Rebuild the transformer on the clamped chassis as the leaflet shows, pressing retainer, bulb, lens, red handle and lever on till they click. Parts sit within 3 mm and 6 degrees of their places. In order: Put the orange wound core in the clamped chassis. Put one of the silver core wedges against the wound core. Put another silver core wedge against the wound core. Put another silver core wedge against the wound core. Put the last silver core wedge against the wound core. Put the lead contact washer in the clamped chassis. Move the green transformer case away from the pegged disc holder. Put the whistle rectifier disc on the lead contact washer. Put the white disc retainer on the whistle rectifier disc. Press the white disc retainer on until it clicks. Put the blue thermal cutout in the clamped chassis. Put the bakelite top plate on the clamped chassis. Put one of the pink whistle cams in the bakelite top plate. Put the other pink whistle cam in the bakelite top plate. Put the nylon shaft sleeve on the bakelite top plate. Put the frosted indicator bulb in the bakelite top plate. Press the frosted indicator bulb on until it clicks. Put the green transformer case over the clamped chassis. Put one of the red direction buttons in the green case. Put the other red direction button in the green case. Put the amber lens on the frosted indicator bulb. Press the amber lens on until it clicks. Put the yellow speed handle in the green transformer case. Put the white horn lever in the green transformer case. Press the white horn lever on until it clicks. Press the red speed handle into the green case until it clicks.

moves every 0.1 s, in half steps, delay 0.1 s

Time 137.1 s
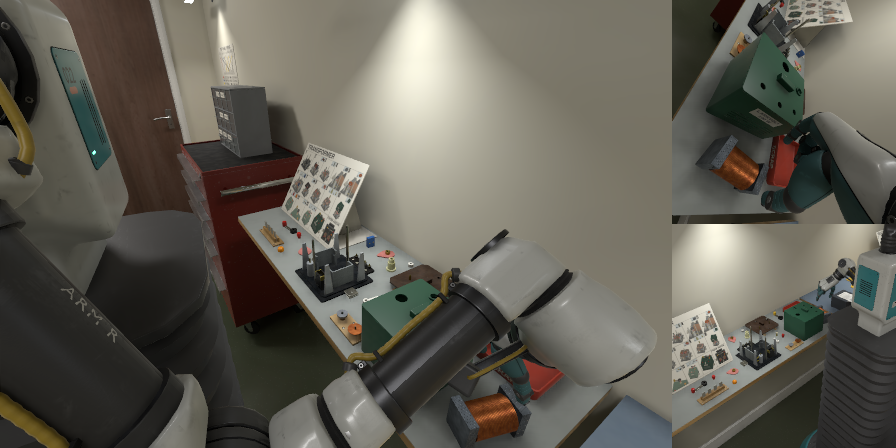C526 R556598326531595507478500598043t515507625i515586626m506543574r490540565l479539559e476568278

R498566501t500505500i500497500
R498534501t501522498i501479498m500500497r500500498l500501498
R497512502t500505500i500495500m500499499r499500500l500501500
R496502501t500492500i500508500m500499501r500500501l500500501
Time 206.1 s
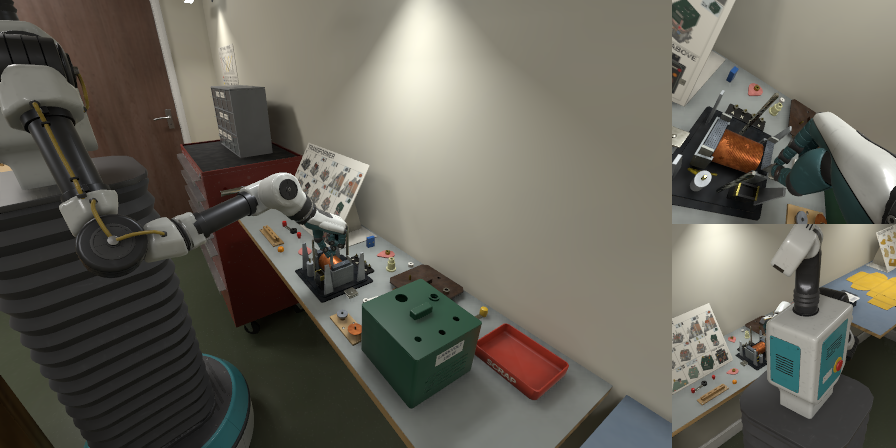C526 R494603419506600502593493536000t516537624i517550625m506545563r490543556l478541551e403563363

R497508500502494496500
R498510501
R500510503500498500500
R501510504
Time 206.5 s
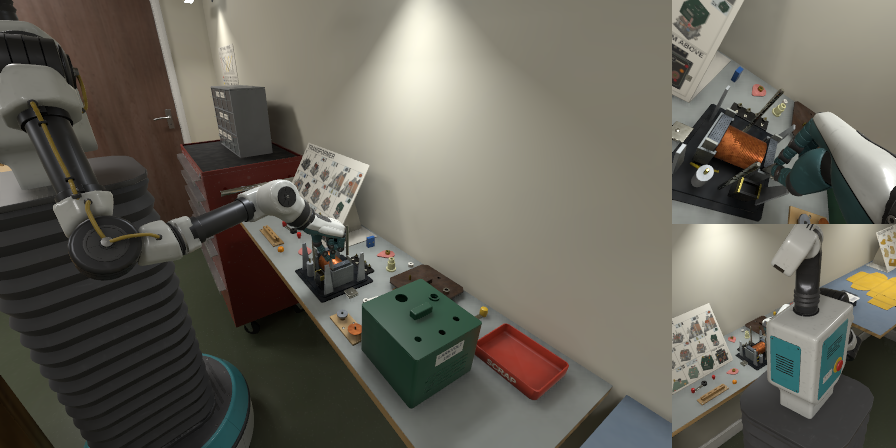C526 R493606419508600503592491539000t516537624i517550625m506545563r490543556l478541551e402562362

R500510503498498501500
R498496501500500500500
R499496498
hold
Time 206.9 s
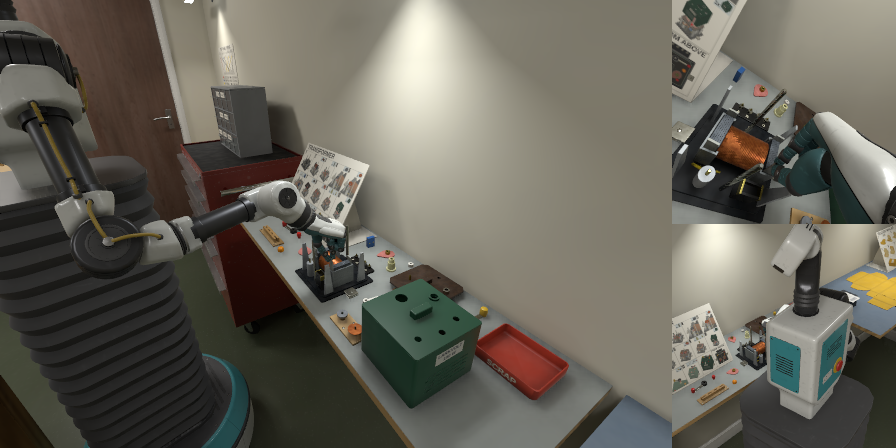C526 R494606420508600503591491540000t516537624i517550625m506545563r490543556l478541551e402563362

hold
hold
hold
hold
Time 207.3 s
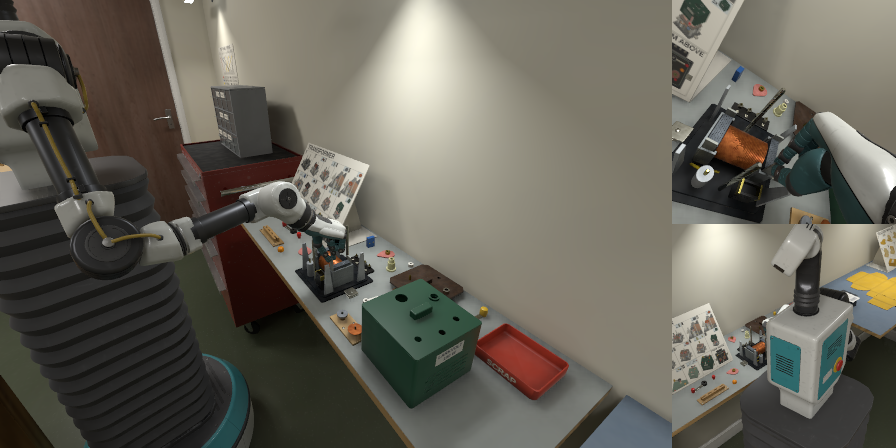C526 R494606419508600503591491539000t516537624i517550625m506545563r490543556l478541551e402563362

R497494500502498499500
R496490498504496499500
R497492500504496499500
R498496501504496499500
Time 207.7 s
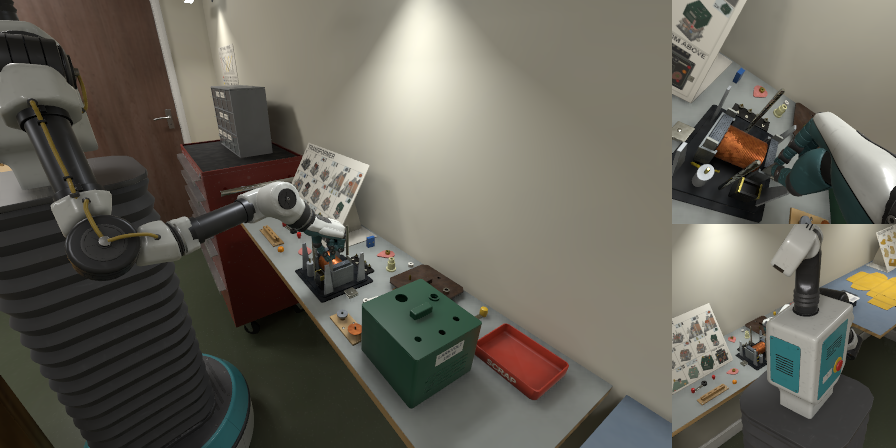C526 R493605419508600505591490541000t516537624i517550625m506545563r490543556l478541551e402562360

R498504501
R501508502500498503500
R501510504
R498496501500500500500
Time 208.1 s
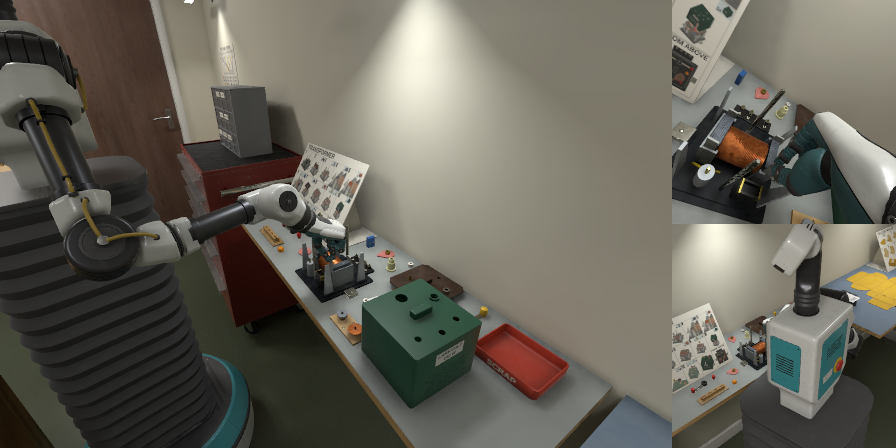C526 R494606420508599507590490543000t516538624i517550625m506545563r490543556l478541551e402561360

hold
hold
hold
hold
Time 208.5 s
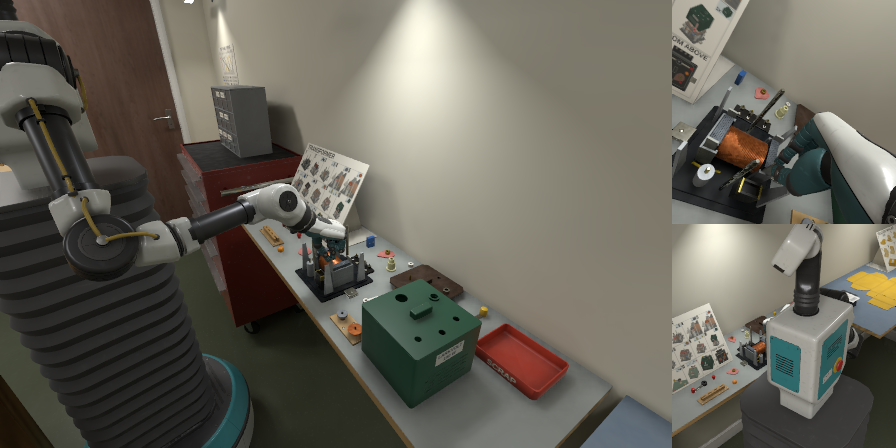C526 R494606419508599507590490542000t516538624i517550625m506545563r490543556l478541551e402561359

hold
R498498501498500501500
R498496501501498502500
R498494501503496500500
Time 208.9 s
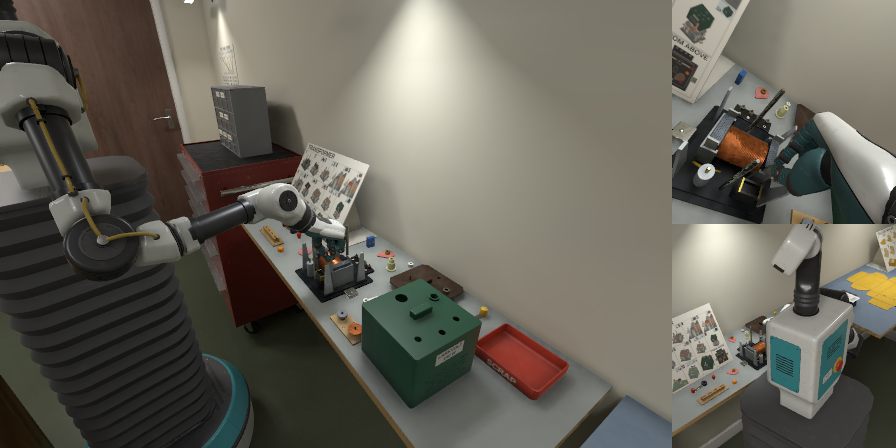C526 R494606419507600507590491543000t516538624i517550625m506545563r490543556l478541551e402561359

R496492501505496497500
R496494501507496495500
R497500502
R500508503
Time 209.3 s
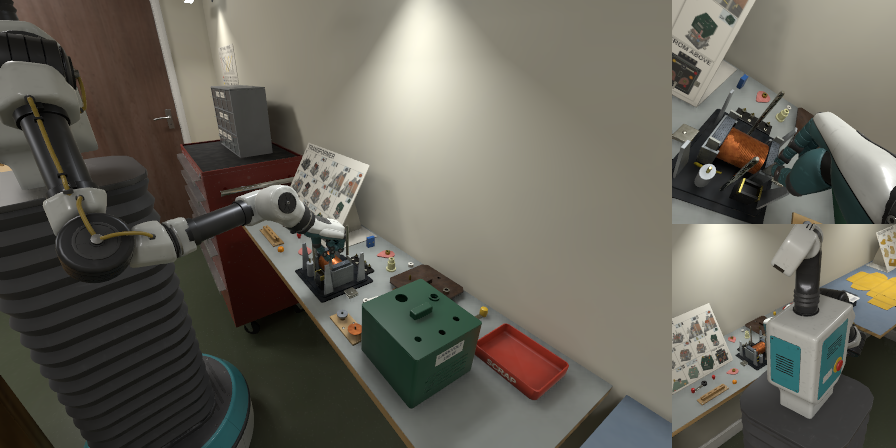C526 R493605419509599511589487545000t516538624i517550625m506545563r490543556l478541551e402559356

R500510503498500501500
R501510502498500504500t501511497
R498496501500500500500
hold
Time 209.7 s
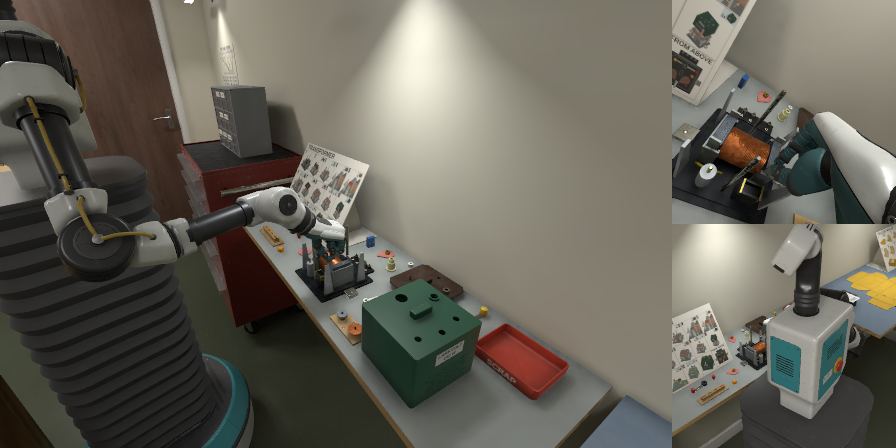C526 R493606419508599510589488545000t516538624i517550625m506545563r490543556l478541551e402560357

R498498501
hold
hold
hold
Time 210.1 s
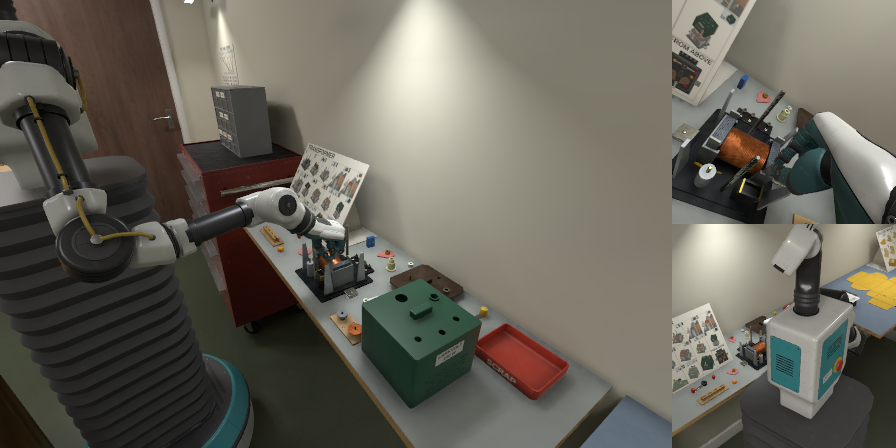C526 R493606419509599511588487545000t515538624i517551625m506545563r490543556l478541551e402560357

R498496501
R500494500503498500500
R500494500
R500494500500500497500
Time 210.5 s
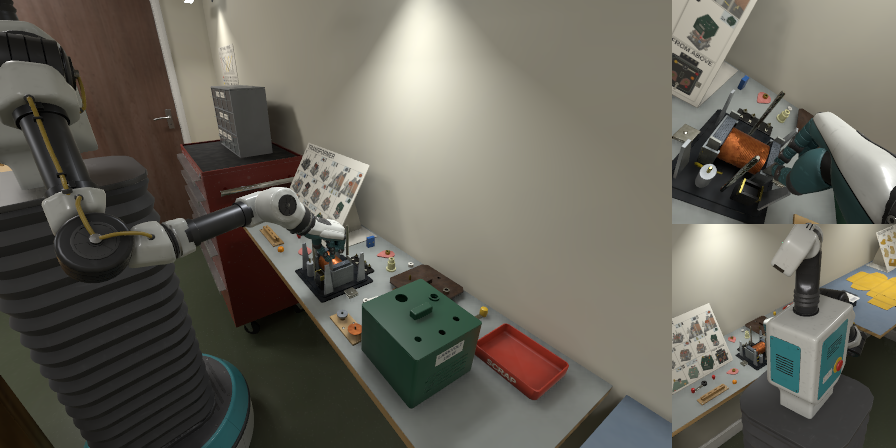C526 R493605419509599512588487545000t515538624i517551625m506545563r490543556l478541551e402559356

R500496503498502497500
R500502503
R500506503498502501500
R500510503
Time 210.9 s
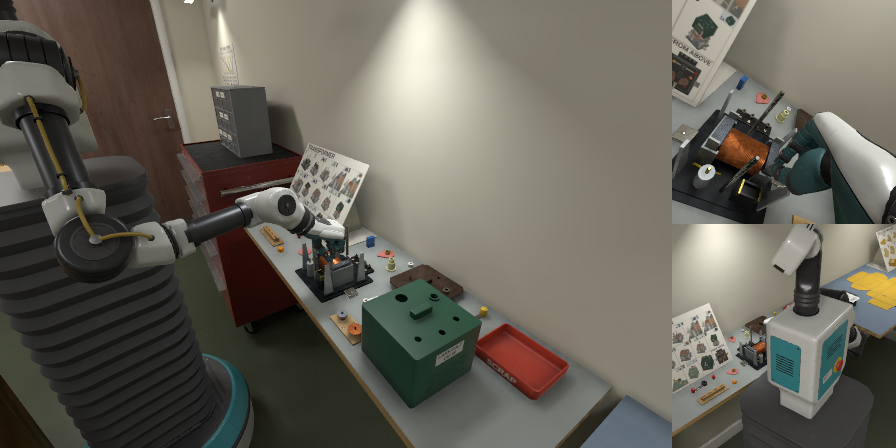C526 R494606419510599511589486544000t515538624i517551625m506545563r490543556l478541551e402560357

R501510504498500504500
R500510503
R501508502497500502500
R498508501
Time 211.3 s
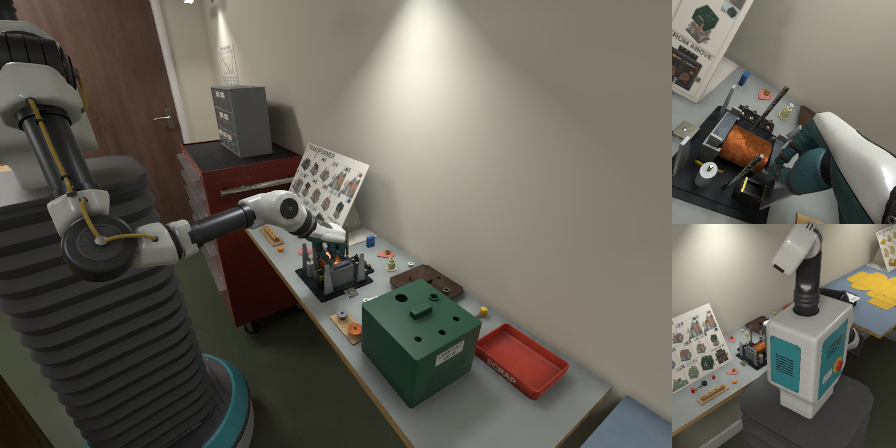C526 R494609419508599509589489545000t515538624i517551625m506545563r490543556l478541551e402561359

R500508503
R498510501
hold
hold
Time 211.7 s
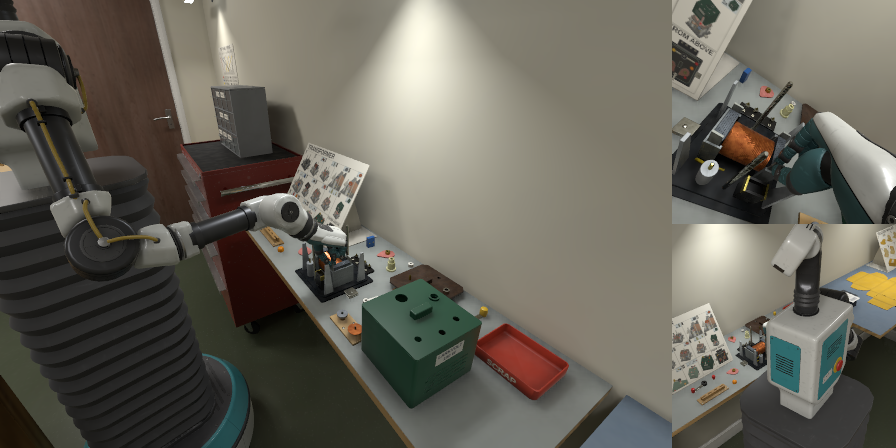C526 R494610420508599509589489544000t515538624i517551625m506545563r490543556l478541551e401562360

R498498501
hold
hold
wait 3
R500494500501498502500t501506498i500497499
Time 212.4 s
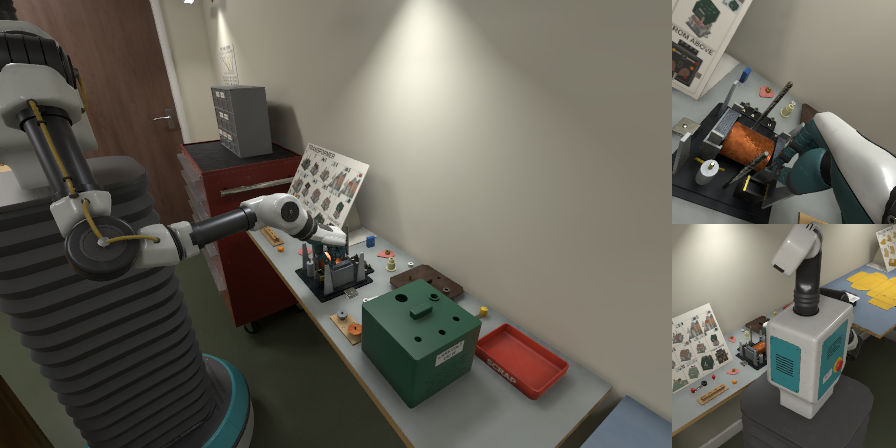C526 R494610420508599509589489544000t515538624i517551625m506545563r490543556l478541551e401562360

R498492501504496502500t500501500i500499500
R497492500503496500500t500498500i500502501
Rt500496500i500504501
R496490501t500492499i499511500m500499502r500499502l500499502
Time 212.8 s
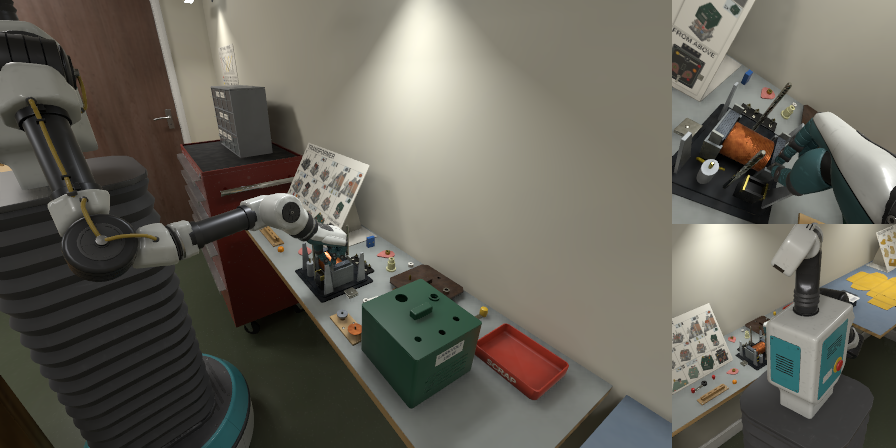C526 R494610419507599510588489546000t515535624i517552626m506545563r490543556l478541551e402561358

R497482502t500493500i498512500m500499506r500498504l500499503
R498464504t500498500i499506499m500498507r500499503
R503446505497500500500t500503500m500500504r500499506l501499505
R510438493490504497500i500499500m500500502
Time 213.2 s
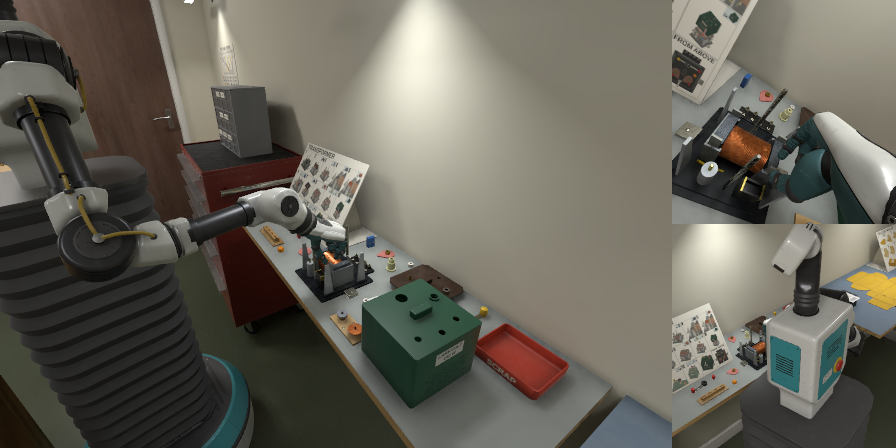C526 R493605419507599510588489546007t515530624i516562626m506543570r490541560l478540554e403559357

R516446474482508496500t500495500i500506500m500500502r500499505l501499504
R519474450471512494500t500489500i500511500m500499503r500500502l500500502
R520506432463514492500m500500502r500500502
R513544425459514495500i499505500m500500502l500500501
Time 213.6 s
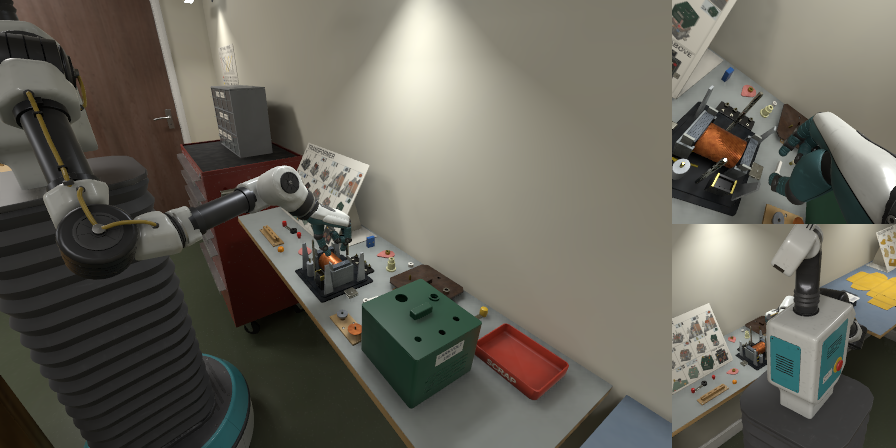C526 R498598410511599492591493541019t515523624i516571626m507543573r490540565l479539559e406556354

R508564428459514495500m500501502
R503576432461516493500
R502574440464514494500
R500558456472510495500
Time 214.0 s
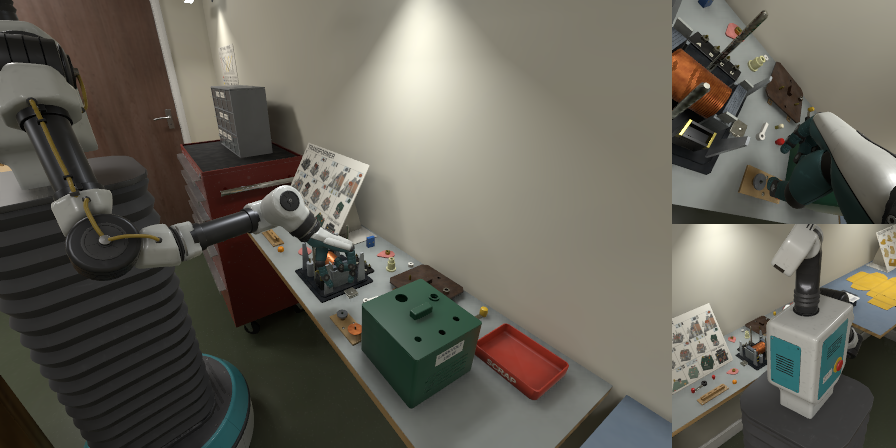C526 R499612394512593465595500532022t515521624i515572626m507544574r490540566l479539560e402563362

R501538470482506498500
R500518486
R499506496496500498500
R498498501499500498500
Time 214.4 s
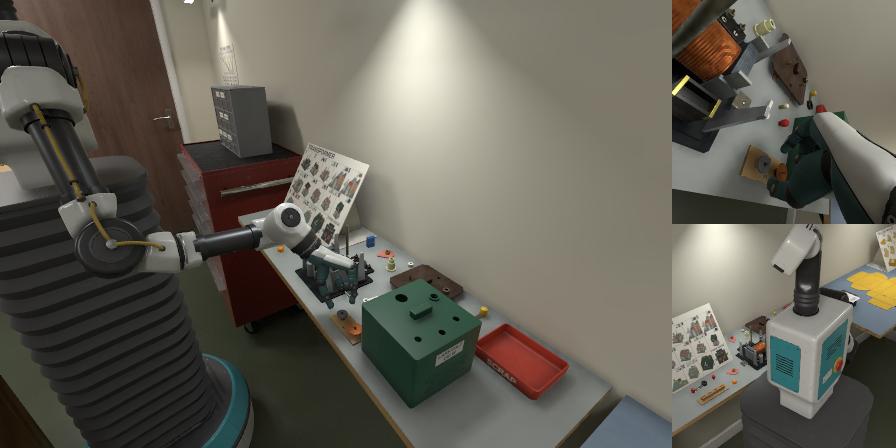C526 R499617390512590457595501530022t515521624i515572626m507544574r490540566l479539560e400565365

hold
hold
R500504500
R500514497
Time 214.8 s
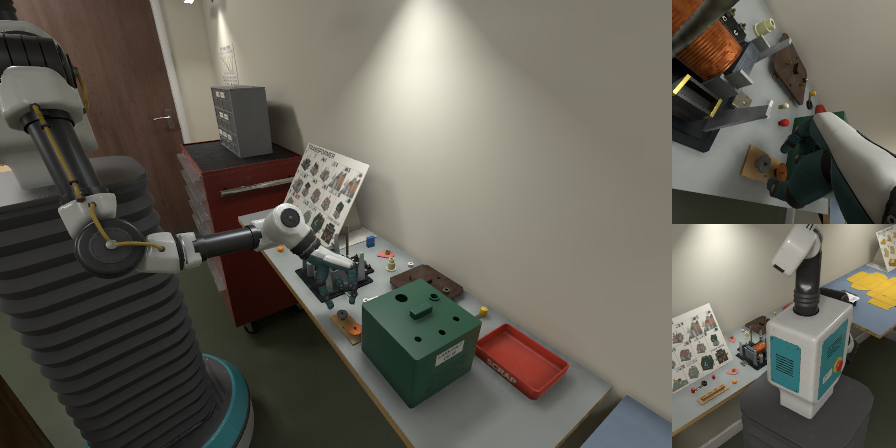C526 R499618390512589457595501530022t515521624i515572626m507544574r490540566l479539560e400565365

R500526497499502498500
R500530497t500505500i500494499
R497526500
R498516501i500494500
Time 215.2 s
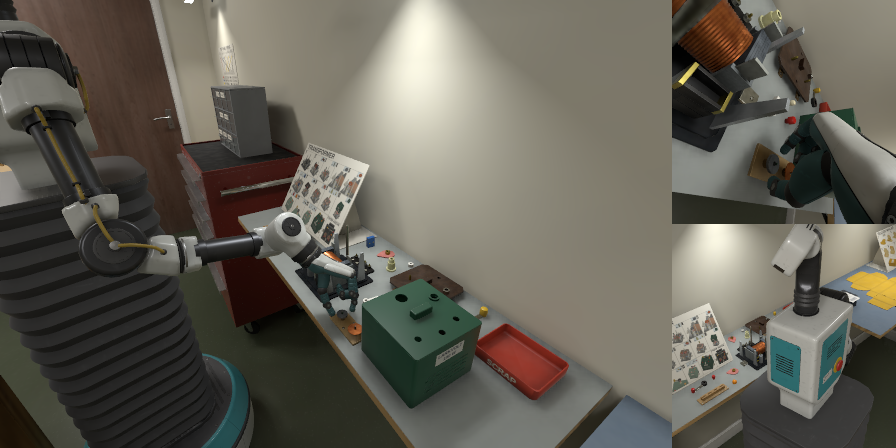C526 R500623389513589456596501529018t515524624i515569625m507544574r490540566l479539560e400566368

R498508501t500503500i500496500
Rt500503500i500496500
Rt500504500i500499500
Rt500502499i501497499m500500499
Rt500507498i501492498m500500497r500500498l500500498
